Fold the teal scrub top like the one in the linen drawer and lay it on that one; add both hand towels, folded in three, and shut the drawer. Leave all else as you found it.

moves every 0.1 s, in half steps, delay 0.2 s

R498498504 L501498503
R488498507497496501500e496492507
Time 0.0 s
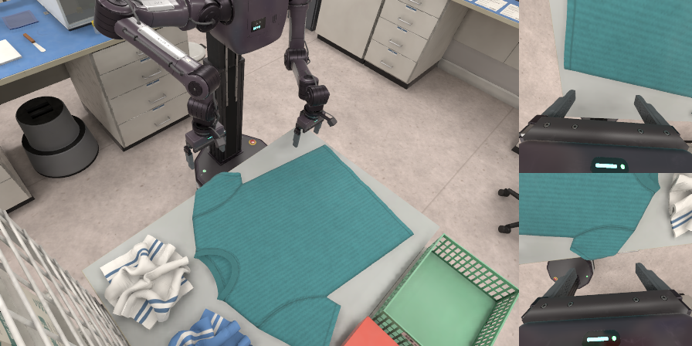C552 R475710426500600500425500434110e417614464 L567739481500600500425500434110e557705569

R473498514493490501495e489470523
R457498519487482500500e483448543
R441500525482478500491e480436559
R436502526482476500500
R439506524482474500497
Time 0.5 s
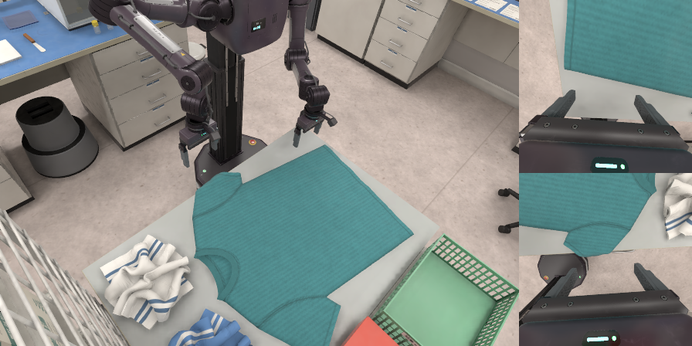C552 R466710429500600491434493426101e414603473 L567739481500600500425500434110e557705569

R445510517481474502500
R448512515481474502496
R453512515481474502500
R455512514479474501497
R459514511480474499500
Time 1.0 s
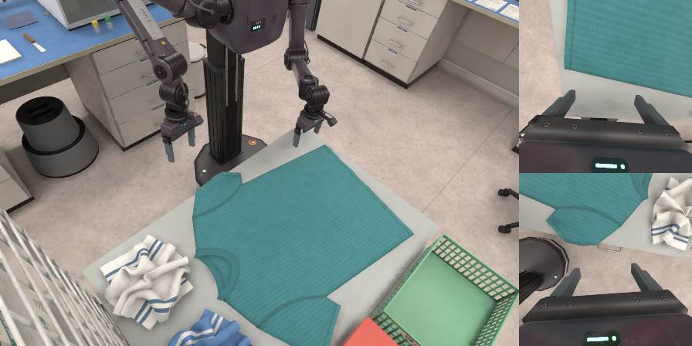C552 R451713433503597474454478414094e412591489 L567739481500600500425500434110e557705569

R464516509482474500497
R466520506481474502500
R470520503479474501496 L499500502
R472522502479474501500
R476522504480474499497
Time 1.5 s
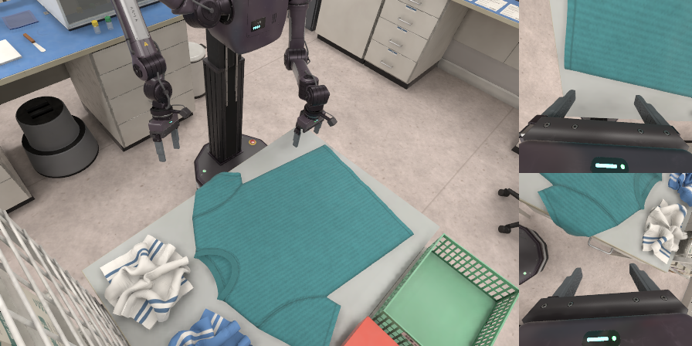C552 R441718435511590459476462411084e410590494 L567739481500600500425500434110e557705569

R479524503480474499500
R480526499481474502496
R483528498481474502500
R487528500479472501497
R489528499479474501500
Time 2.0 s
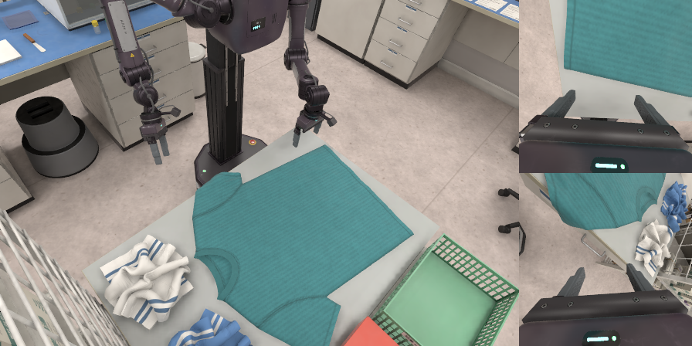C552 R435726434523582447499446416077e407597491 L566739481500600500425500434110e557705569

R489530499479474501496
R492532498481474502500
R494534499482474500497
R496534498480474499500
R498536499479474501496
